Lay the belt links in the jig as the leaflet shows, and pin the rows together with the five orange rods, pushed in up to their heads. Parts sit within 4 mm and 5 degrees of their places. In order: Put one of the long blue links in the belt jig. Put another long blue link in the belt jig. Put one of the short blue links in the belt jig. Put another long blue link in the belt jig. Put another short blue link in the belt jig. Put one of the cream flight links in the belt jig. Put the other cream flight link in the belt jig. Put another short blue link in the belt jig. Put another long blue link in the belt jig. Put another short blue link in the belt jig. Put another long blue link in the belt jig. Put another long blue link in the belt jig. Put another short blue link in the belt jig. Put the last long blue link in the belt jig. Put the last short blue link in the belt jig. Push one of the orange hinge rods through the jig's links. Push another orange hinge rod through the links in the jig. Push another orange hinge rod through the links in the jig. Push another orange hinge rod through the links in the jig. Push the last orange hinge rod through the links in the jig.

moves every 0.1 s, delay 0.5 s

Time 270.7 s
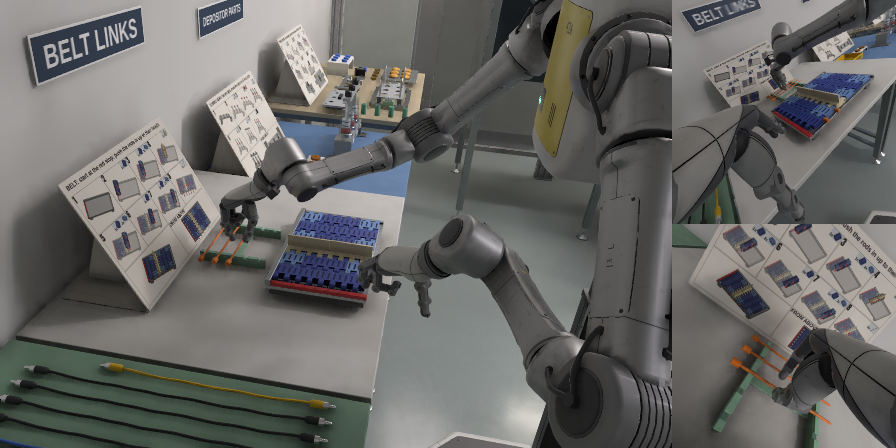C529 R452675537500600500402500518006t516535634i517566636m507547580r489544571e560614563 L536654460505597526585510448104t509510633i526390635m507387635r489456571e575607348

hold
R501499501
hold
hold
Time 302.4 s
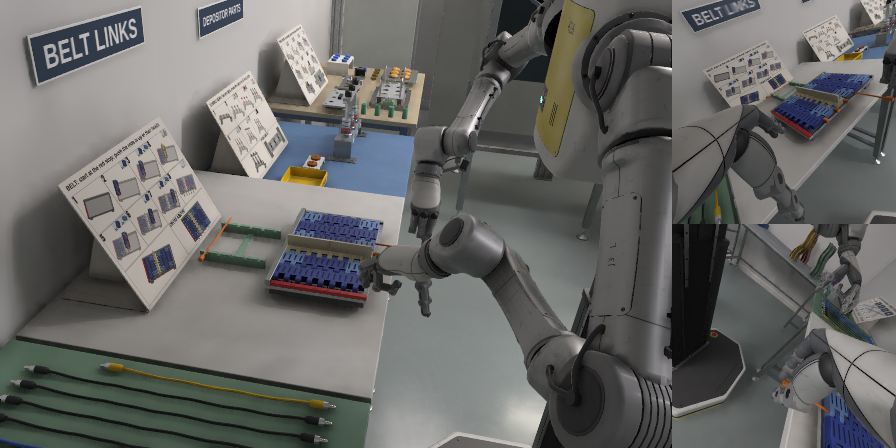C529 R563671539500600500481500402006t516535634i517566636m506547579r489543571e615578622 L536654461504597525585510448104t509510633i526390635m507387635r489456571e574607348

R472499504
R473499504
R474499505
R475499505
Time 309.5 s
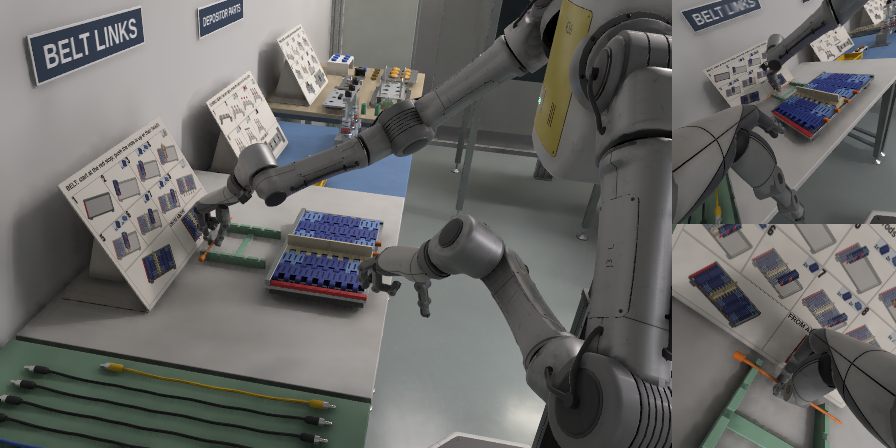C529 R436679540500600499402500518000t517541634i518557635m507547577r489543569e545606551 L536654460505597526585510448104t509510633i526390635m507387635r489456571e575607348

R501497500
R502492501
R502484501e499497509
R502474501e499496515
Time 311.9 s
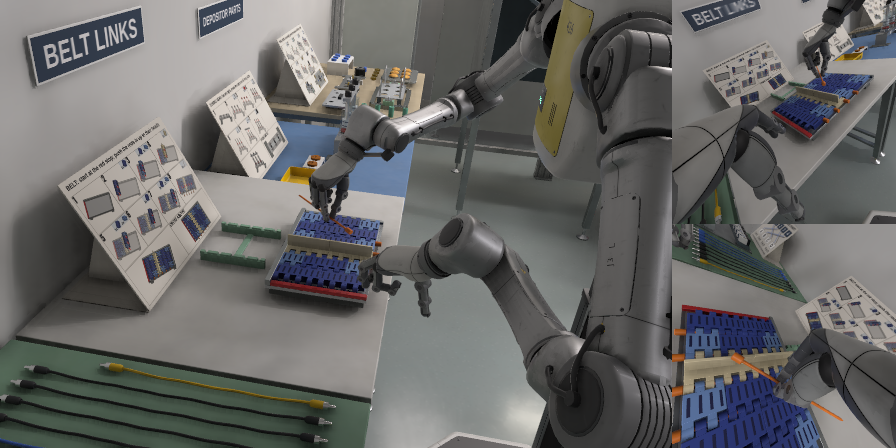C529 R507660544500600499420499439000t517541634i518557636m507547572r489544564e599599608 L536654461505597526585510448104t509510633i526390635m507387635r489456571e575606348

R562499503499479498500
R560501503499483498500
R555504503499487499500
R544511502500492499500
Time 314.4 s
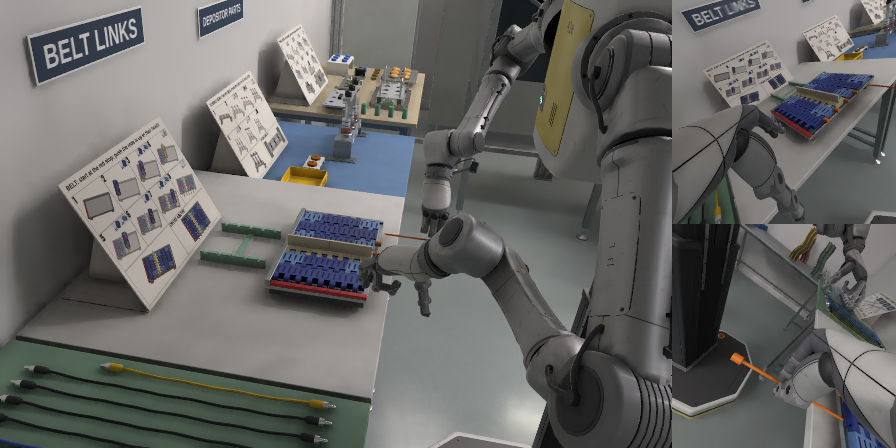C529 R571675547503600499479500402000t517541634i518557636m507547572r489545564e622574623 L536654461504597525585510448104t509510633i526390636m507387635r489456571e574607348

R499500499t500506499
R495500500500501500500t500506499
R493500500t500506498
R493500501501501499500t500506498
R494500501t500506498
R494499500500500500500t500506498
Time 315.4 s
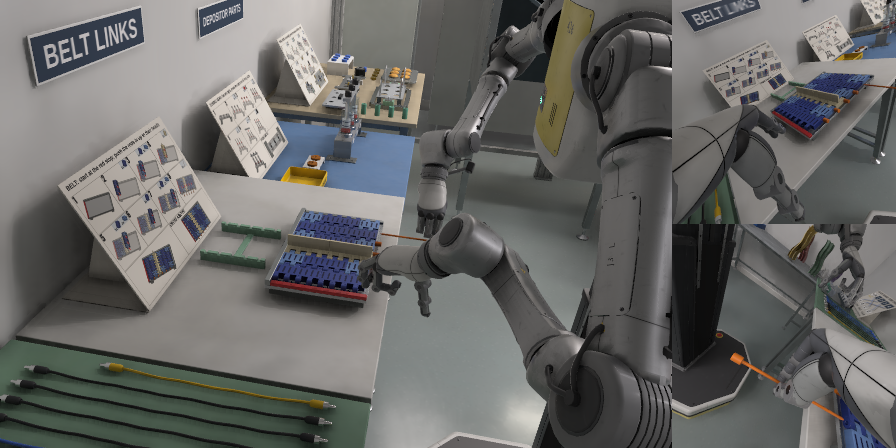C529 R568675547504600500477500403000t517541634i518557636m507547572r489545564e619575623 L536654461504597525585510448104t509510633i526390635m507387635r489456571e574607348

Rt500506498
Rt500506498
Rt500506498
Rt499506498
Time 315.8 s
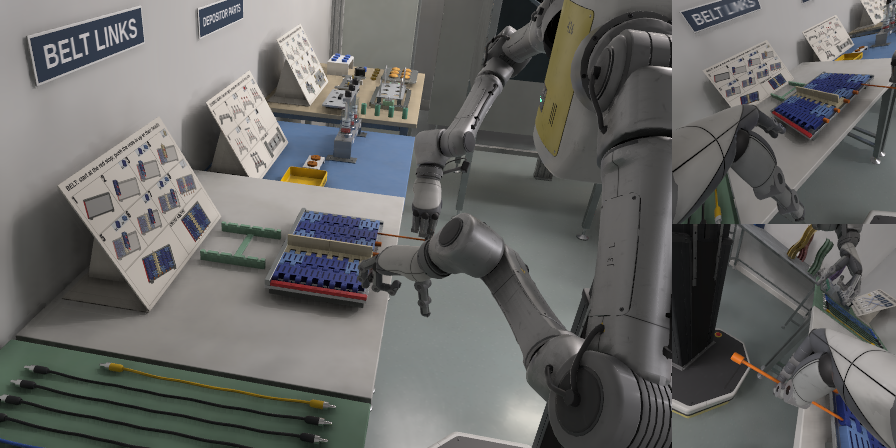C529 R566675547503600499478500403000t517541634i518557636m507547572r489545564e617575623 L536654461504597525585510448104t509510633i526390635m507387635r489456571e574607348

Rt499506499
Rt499506499
Rt500506498
R496500500t500506498
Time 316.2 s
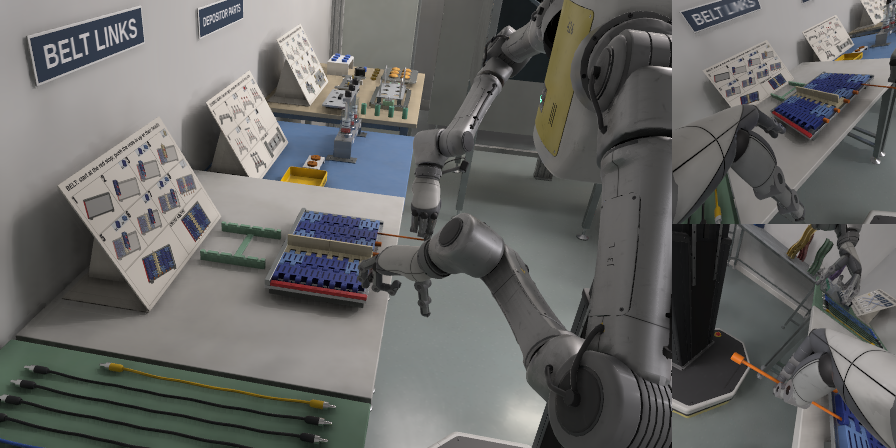C529 R565675547503600499478500403000t517541634i518557636m507547572r489545564e617575623 L536654461504597525585510448104t509510633i526390635m507387635r489456571e574607348

R487500502t500506498
R480499503501499501500t499506498
R477499504t499506498
R476499504500500500500t499506498
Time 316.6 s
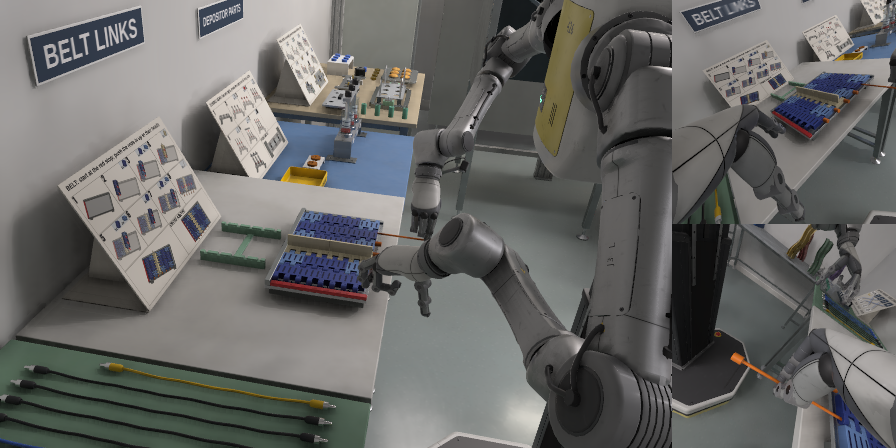C529 R565675547503600499478500403000t517541634i518557636m507547572r489545564e617575623 L536654461504597525585510448104t509510633i526390635m507387635r489456571e574607348

R476499504t499506498
R476500504t499506498
R476500504t499506498
R477499503t499506498
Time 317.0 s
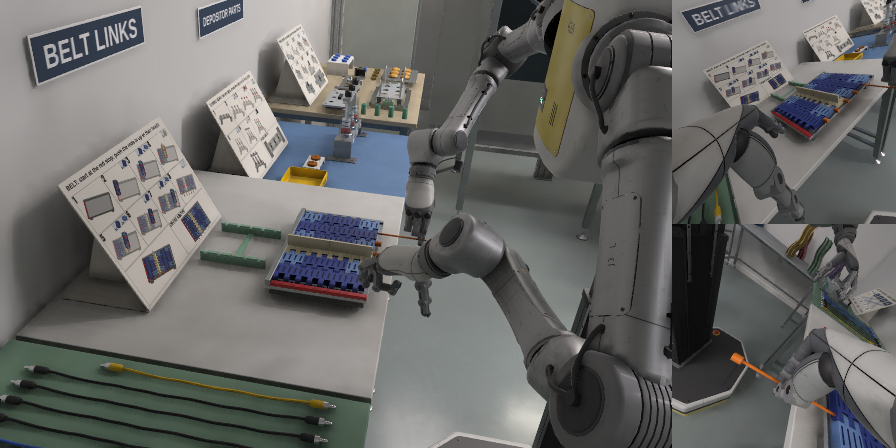C529 R560675548503600500478500402000t517541634i518557636m507547572r489545564e614575623 L536654461504597525585510448104t509510633i526390636m507387635r489456571e574607348

R478499503t499506498
R484499502t499506498
R493499501t499506498
Rt499506498
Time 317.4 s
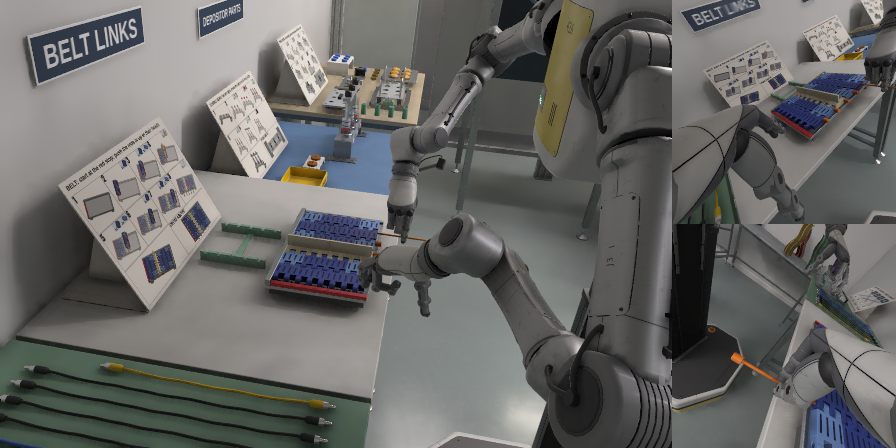C529 R549676551503600500478500402000t517541634i518557636m507547572r489545564e604576622 L536654461504597525585510448104t509510633i526390636m507387635r489456571e574607348

Rt499506498
Rt499506498
Rt500503499i501497499
Rt500500501i500499500
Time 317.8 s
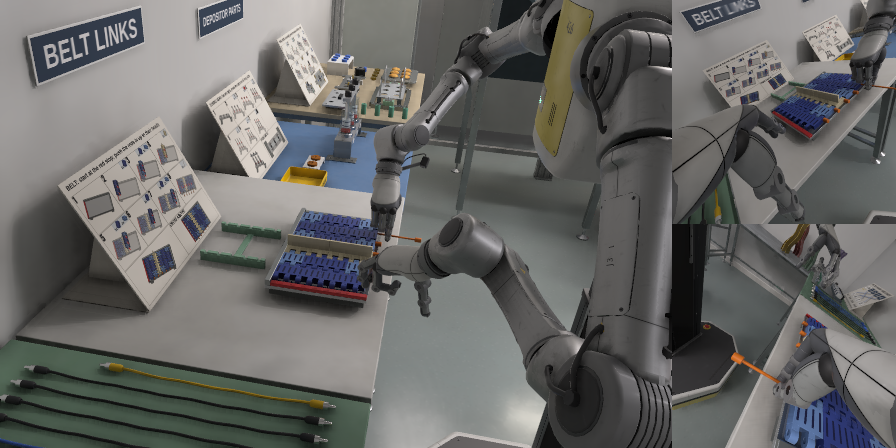C529 R541676552503600499478500402000t517541634i518556636m507547572r489545564e599576621 L536654461504597525585510448104t509510633i526390635m507387635r489456571e574607348

Rt500499500i500501500
hold
Rt500499499i500501499
Ri500502500
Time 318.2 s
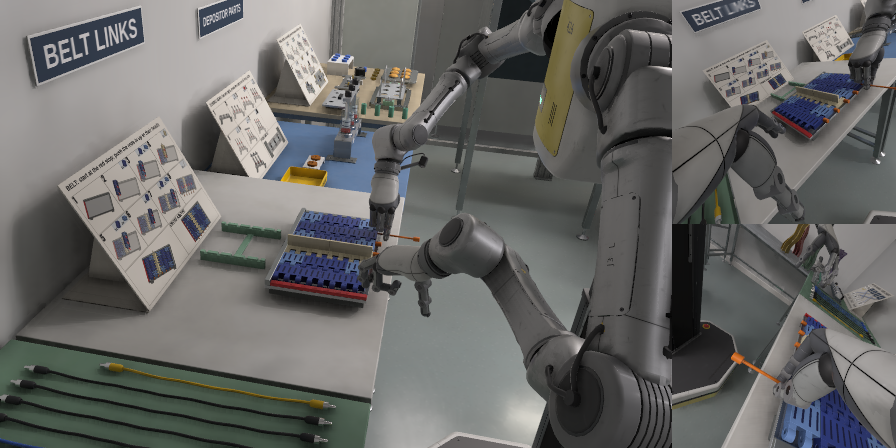C529 R540675552503600500478500402000t517541634i518557636m507547572r489545564e599576621 L536654461504597525585510448104t509510633i526390635m507387635r489456571e575607348

Rt499495500i499506500
Rt499494500i499508500m500500502r500499504
Rt499496501m500501504r500499505
Rm500501504r500499505
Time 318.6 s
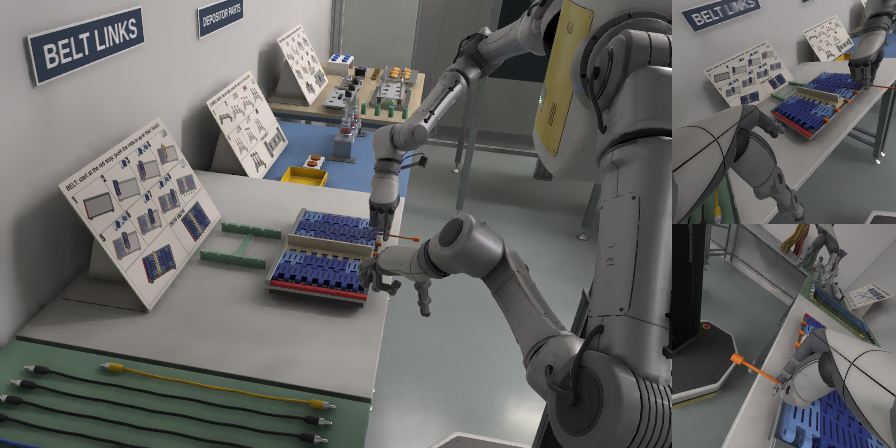C529 R540675552503600500478500402000t517539634i518558636m507547572r489545564e599576621 L536654461504597525585510448104t509510633i526390636m507387635r489456571e575607348

R504496499t500501500m500501504r500499504
R509490498
R519487498500499501500
R530490499m499500502
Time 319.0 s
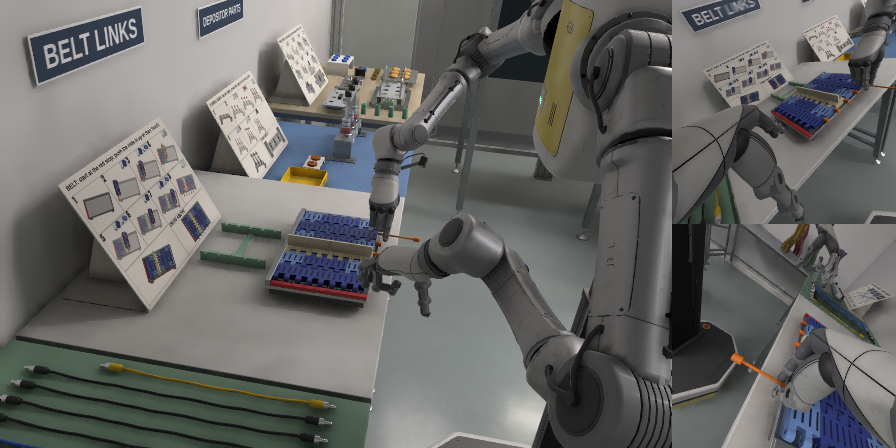C529 R540675552503600500478500402003t516536634i517562635m507547572r489545565e599576621 L536654461504597525585510448104t509510633i526390635m507387635r489456571e575607348

R539494500500499501500
R543495501500498502500m500499501
R541497500500498502500m500499501
R534500499500499501500
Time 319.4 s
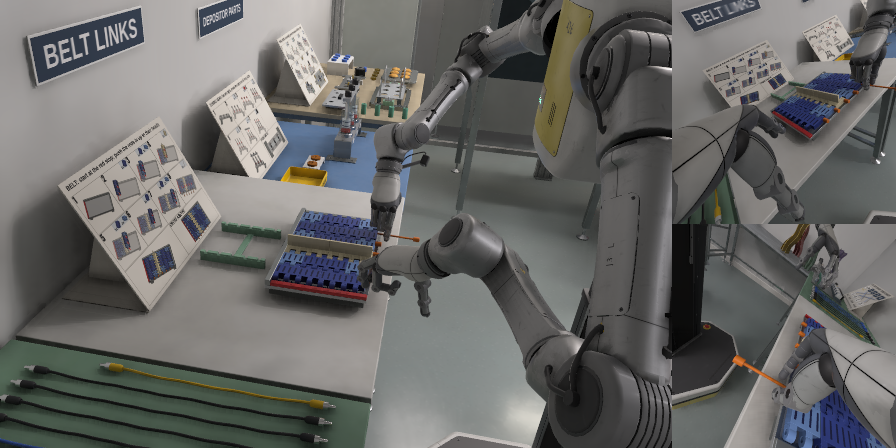C529 R543673552503600500478500402006t516535634i517566635m507548578r489544571e602574623 L536654461505597525585510448104t509510633i526390636m507387635r489456571e575607348

R523505498500499500500
R511511499
R498512500
R486506502
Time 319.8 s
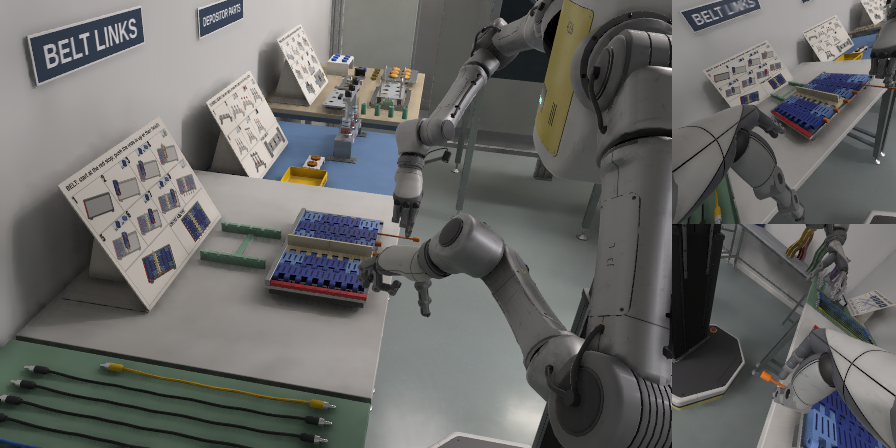C529 R556671552501600500480500402006t516535634i517566635m506548579r489543571e611570625 L536654461505597526585510448104t509510633i526390635m507387635r489456571e575607348

R478501503
R474499504
R472499504
R472498504
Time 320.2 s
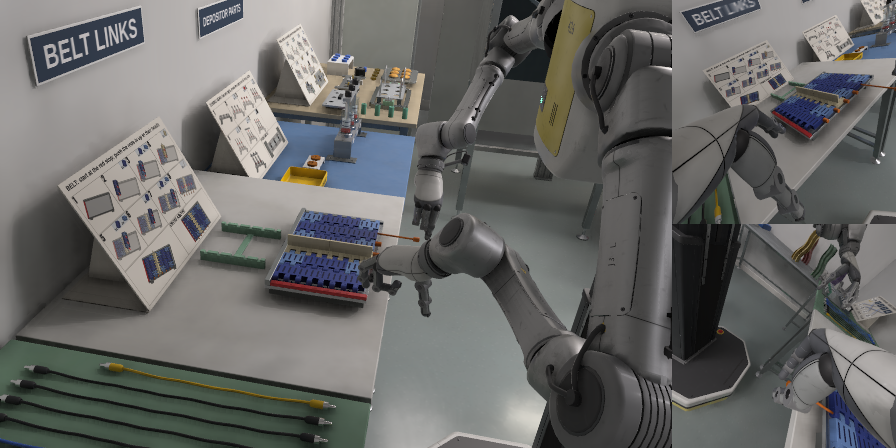C529 R566673552500600500482500402006t516535634i517566635m507547580r489543571e618569625 L536654461504597525585510448104t509510633i526390636m507387635r489456571e574607348

R473499504
R474499504
R478499503
R484498502
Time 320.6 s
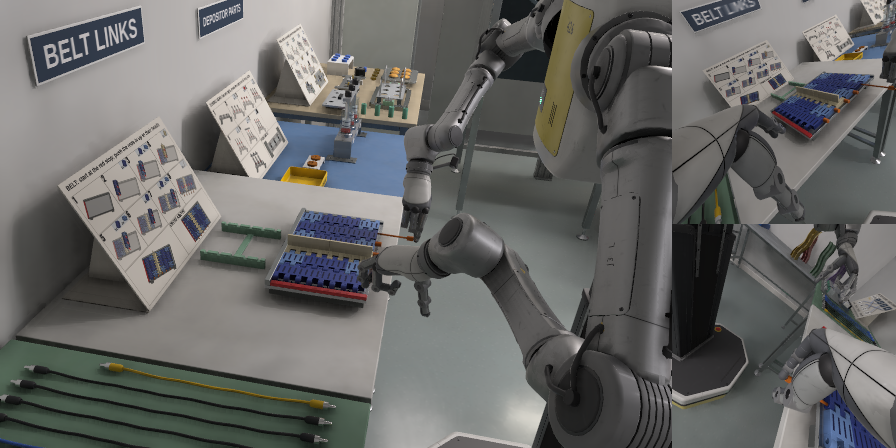C529 R558675553500600500482500402006t516535634i517566635m507547580r489543571e612571624 L536654461504597525585510448104t509510633i526390635m507387635r489456571e574607348

R491499501501500501500
hold
hold
hold
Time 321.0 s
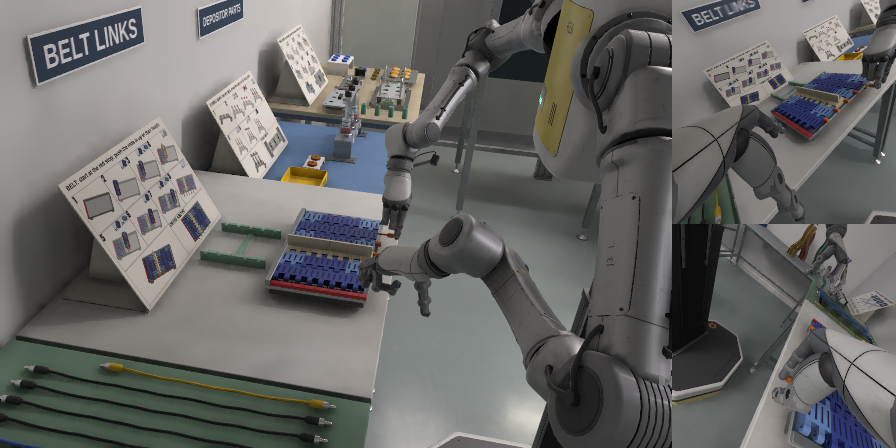C529 R545675556500600500482500402006t516535634i517566635m507547580r489543571e602572623 L536654461504597525585510448104t509510633i526390635m507387635r489456571e574607348

R504491500t499496500i499504500
R506482501t499492500i499508500
R505475507t498490500i499511500
R501471516t498489500i500512500
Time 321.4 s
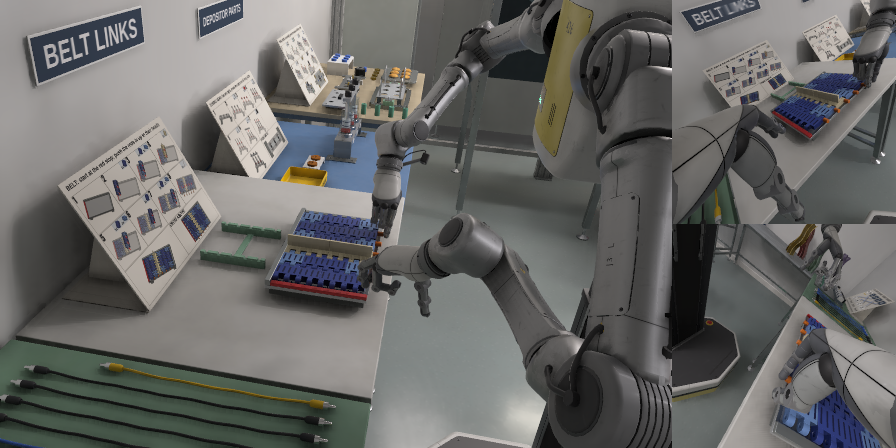C529 R541675556500600500482500402006t516535634i517566635m507547580r489543571e601573623 L536654461504597525585510448104t509510633i526390635m507387635r489456571e575607348

R497469529t498489500i500512500
R495470538t498489500i500511500
R495472540499500499500t499491500i500508500
R495474536
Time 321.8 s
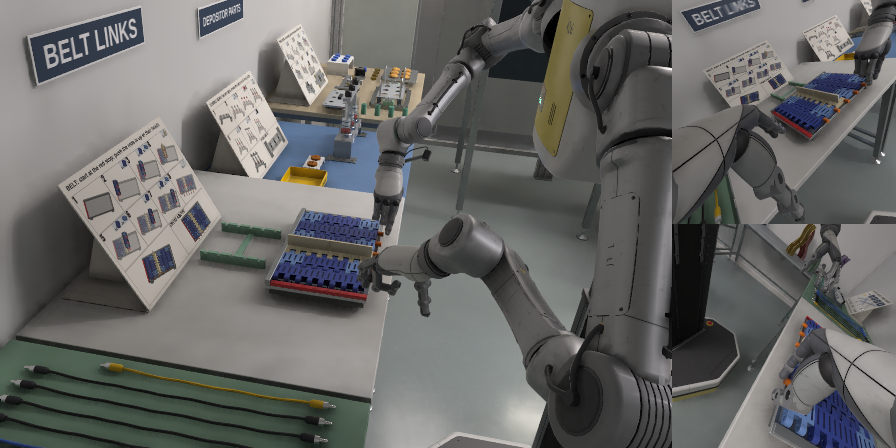C529 R542671557499600501482501402010t515532634i516569635m507547580r489543571e602570624 L536654461505597525585510448104t509510633i526390635m507387635r489456571e575607348

R497480527i500502500
R498487518
R500494509
R500497503
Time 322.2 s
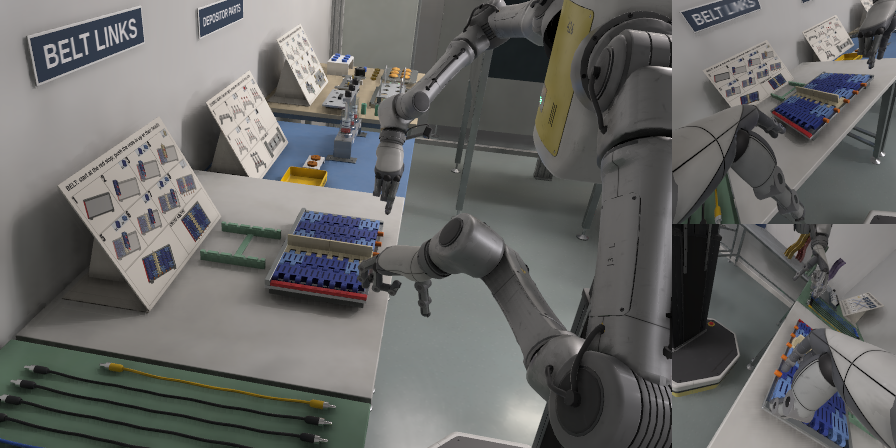C529 R542659567499600501482501402031t513518634i516584635m507547580r489543571e605557628 L536654461504597525585510448104t509510633i526390635m507387635r489456571e575607348

hold
hold
hold
hold
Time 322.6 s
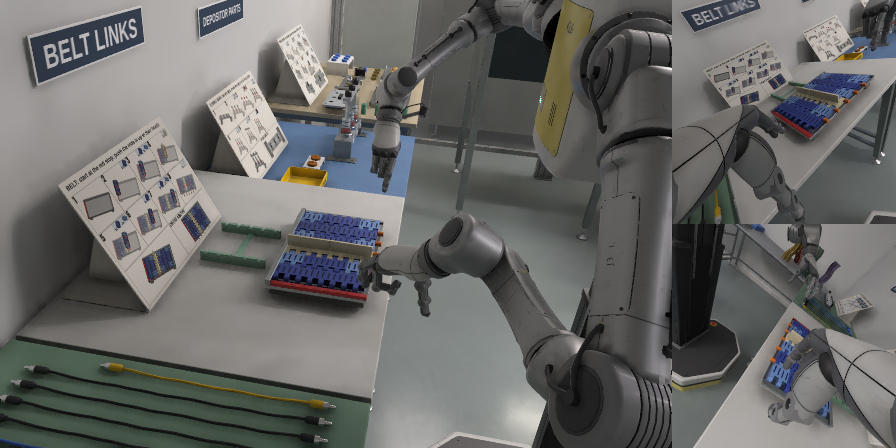C529 R540651580499600500482500402039t512513634i516588635m507547580r489543571e608548629 L536654461504597525585510448104t509510633i526390635m507387635r489456571e575607348

hold
hold
hold
hold
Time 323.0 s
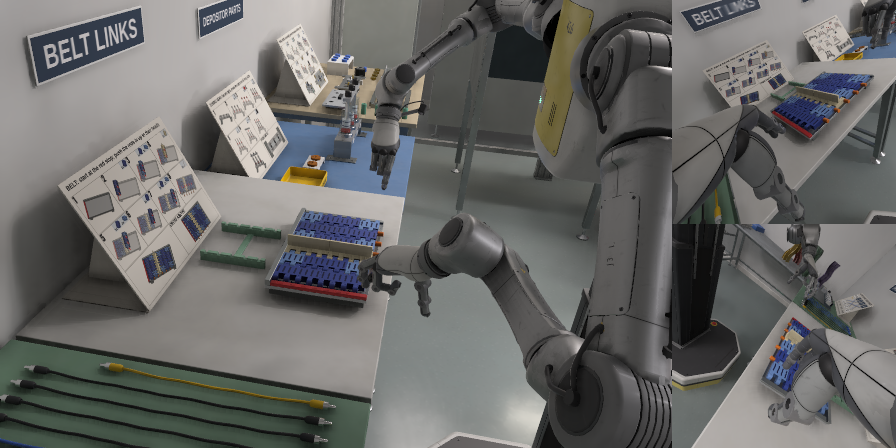C529 R540650581500600500482500402039t512513634i516588635m507547580r489543571e608548629 L536654461504597525585510448104t509510633i526390635m507387635r489456571e575607348

hold
hold
hold
hold
